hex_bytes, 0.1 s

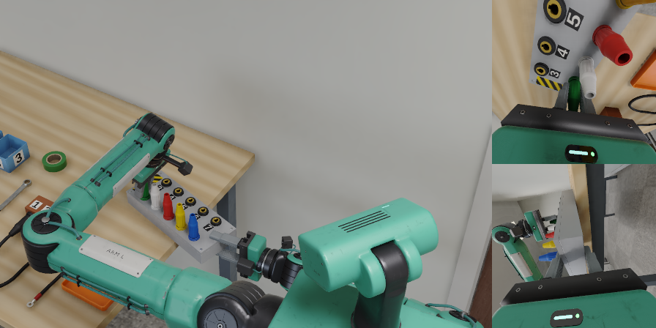R -75 1416 1274, -89 1 45, 1 100 0, 40. L -254 1373 1411, -22 97 13, -53 0 -85, 21. Camera 1438, 0 68 74, 100 0 0

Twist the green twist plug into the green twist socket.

804803801800800800BB07FB8027F683B7FF8DCFFF
